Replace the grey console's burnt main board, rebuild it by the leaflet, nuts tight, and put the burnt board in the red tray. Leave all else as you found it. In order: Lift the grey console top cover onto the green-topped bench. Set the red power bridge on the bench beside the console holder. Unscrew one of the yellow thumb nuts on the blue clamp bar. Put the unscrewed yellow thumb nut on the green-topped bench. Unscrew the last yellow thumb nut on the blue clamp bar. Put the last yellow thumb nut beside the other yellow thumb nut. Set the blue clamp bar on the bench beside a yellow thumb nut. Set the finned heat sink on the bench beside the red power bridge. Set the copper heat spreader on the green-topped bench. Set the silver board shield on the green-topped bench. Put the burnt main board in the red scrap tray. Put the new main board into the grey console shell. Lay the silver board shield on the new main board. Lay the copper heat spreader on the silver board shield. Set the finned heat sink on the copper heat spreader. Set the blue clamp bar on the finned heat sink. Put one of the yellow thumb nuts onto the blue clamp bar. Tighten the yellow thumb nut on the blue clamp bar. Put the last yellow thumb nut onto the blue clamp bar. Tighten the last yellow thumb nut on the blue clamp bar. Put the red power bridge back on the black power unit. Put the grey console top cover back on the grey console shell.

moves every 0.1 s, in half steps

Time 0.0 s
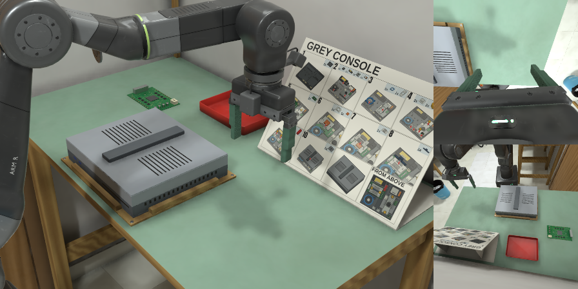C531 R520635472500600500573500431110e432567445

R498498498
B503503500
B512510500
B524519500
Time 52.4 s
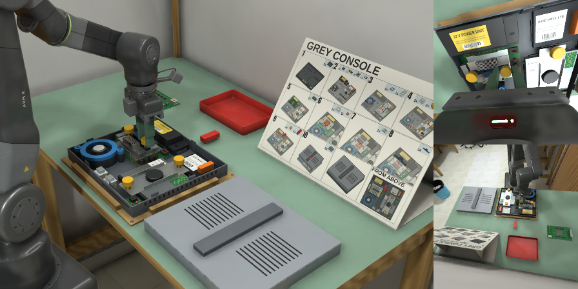C531 R457673540500600500546500411029e406559485

R498498500502602500500
R498500500500602500500
R500500500500604502500
R500498498500604500500
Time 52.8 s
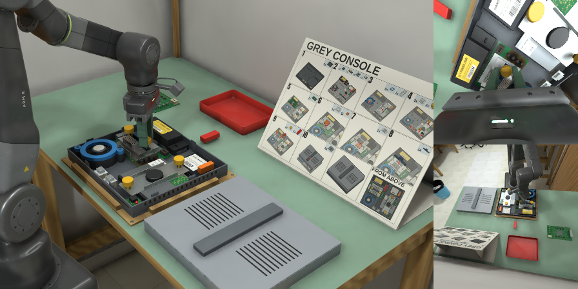C531 R457673540500600500469500405029e406559485

R500498498500602500500
R500500500500602500500
R500500500500600500500
R500500498500582500500
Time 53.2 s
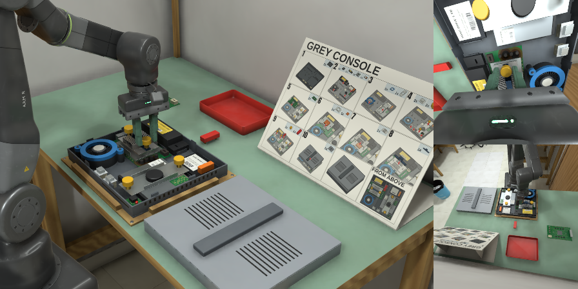C531 R457673540500600500412500453029e407559485

R500500498500558500500
R500500500500530500500
R498498500
hold
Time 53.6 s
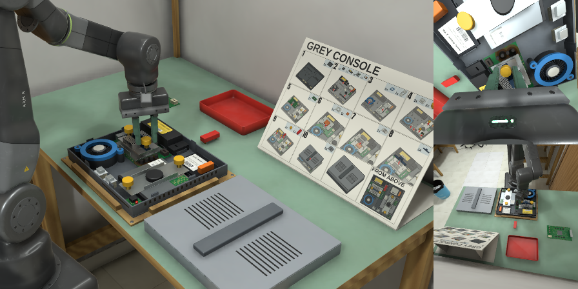C531 R457673540500600500404499471029e407559485

R500500498502500500471
hold
hold
hold
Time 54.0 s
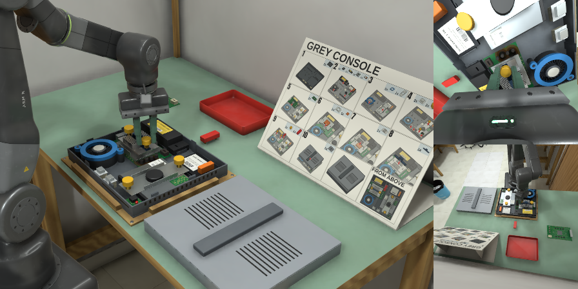C531 R457673540500600500404500471023e406559485

R500498500
hold
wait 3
R500498500500478498500
R500498500500452498500
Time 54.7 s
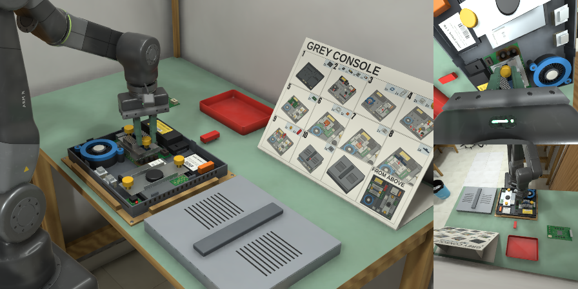C531 R457673540500600500409500460023e406559485

R500498500500428500500
R500498500500408500500
R500498500500400500500
R500498500500398500500
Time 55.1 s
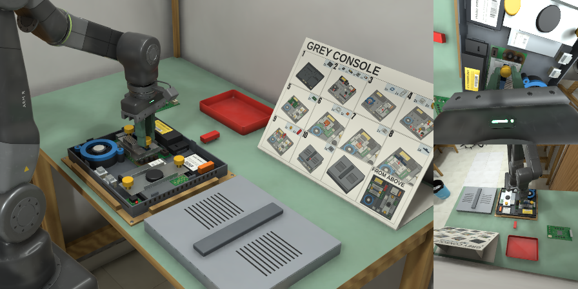C531 R457673540500600500456500410023e407559485

R500496500500398500500
R500496500500398500500
R500496500502398500500
R500496500502398500500
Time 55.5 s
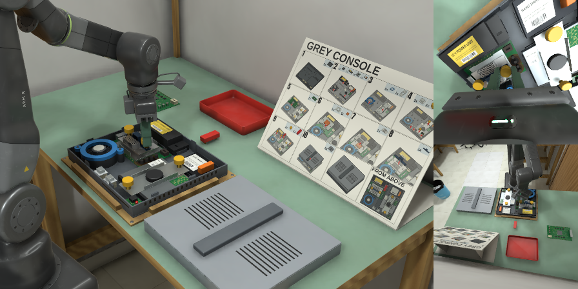C531 R457673540500600500533500405023e406559485

R500496500500398500500
R500496500500398500500
R500496500502398500500
R500496500502398500500
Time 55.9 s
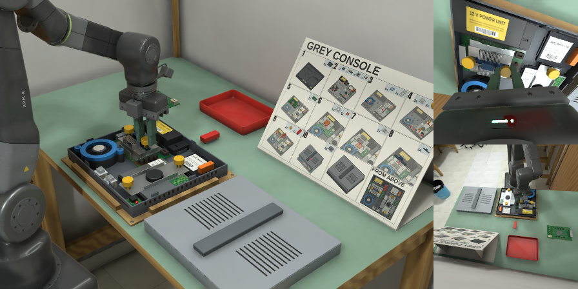C531 R457673540500600500590500456023e406559485

R500496500500398500500
R500494500500398500500
R500494500502398500500
R500494500502398500500
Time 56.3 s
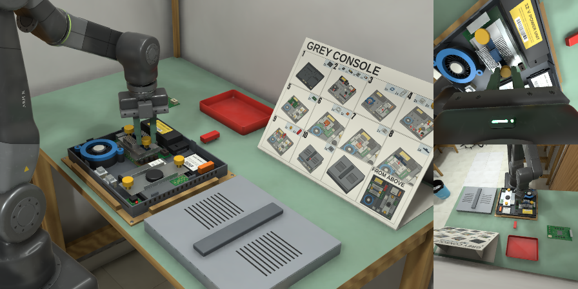C531 R457673540500600500594500533023e406559485

R500494500500398500500
R500494500500398500500
R500494500500398500500
R500494500500398500500
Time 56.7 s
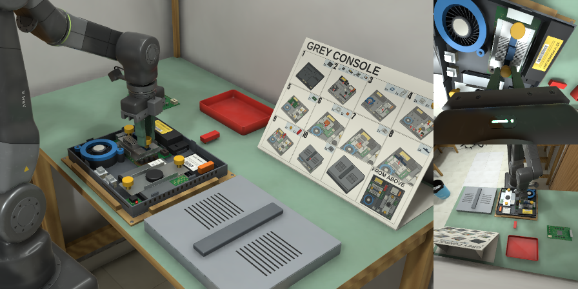C531 R457672540500600500543500590023e406559485

R500494498500398500500
R500498498500398500500
R498500498500398500500
R498500498500402500500
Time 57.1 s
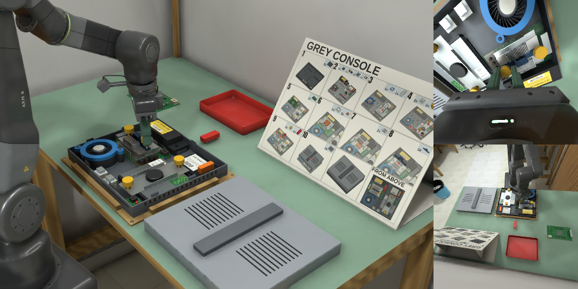C531 R457672540500600500467500594023e406559485

R500500498500420500500
R500498500500442500500
R500498500500468500500
hold
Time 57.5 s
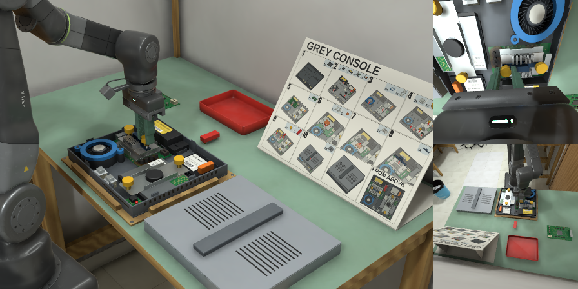C531 R457672540500600500435500576023e406559485

hold
R498478500500502500500
R494456503500506500500
R483454519500524500500
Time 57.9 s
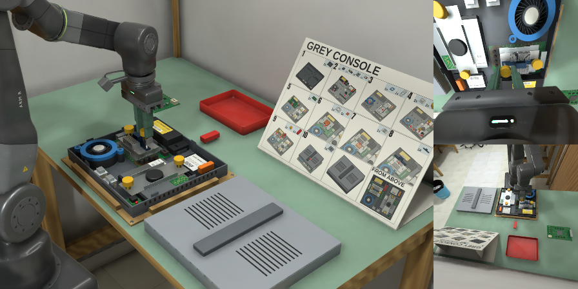C531 R456666541501600500439500579023e404559482

R469466539500546502500
R452482560500568502500
R439494576500586500500
R431498581500594500500
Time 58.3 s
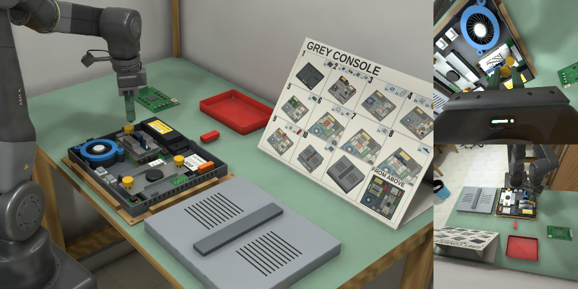C531 R445662555501600499490501600023e403559485

R431500581502596502500
R437500578502592502500
R442504571500586500500
R456520555500566500500
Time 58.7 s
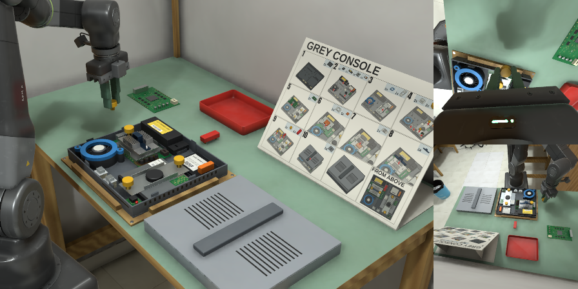C531 R431663572501600499554500584023e401561495

R469538537502544502500
R486556516502522502500
R496564503
R500558498
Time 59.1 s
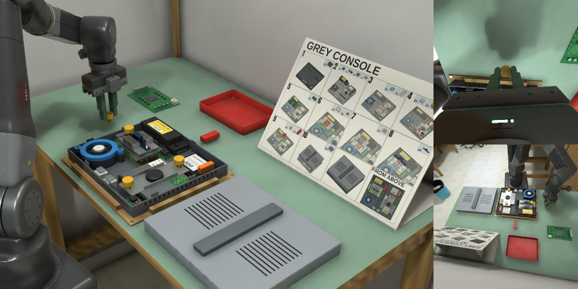C531 R428676575500600500566500575023e401564504

R502544498
R502528498
R500518498
hold
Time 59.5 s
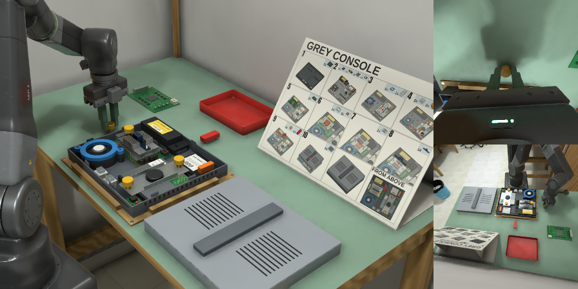C531 R428682575500600500566500575023e402565508

hold
hold
R502500498500502500510
R502500498500502500509
R500498498
